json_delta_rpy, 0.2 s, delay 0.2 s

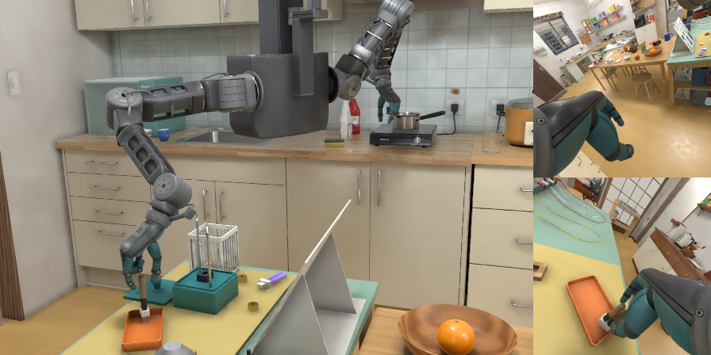R 325 -703 114, 0 1 -100, 1 -100 -1, 22, tips 15 21 124, 16 73 125, 6 44 74, -10 40 66. L -17 546 332, -3 -17 -98, -99 17 0, 23, tips 15 -20 124, 15 -73 125, 7 -43 74, -10 -40 66. Base. Camera 1470 -1204 644, -77 59 -23, 61 79 -3

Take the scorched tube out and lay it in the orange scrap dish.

{"right": {"position": {"x": 0.0, "y": 0.6, "z": 1.1}, "rotation": {"roll": 0.1, "pitch": 0.0, "yaw": -8.2}}}
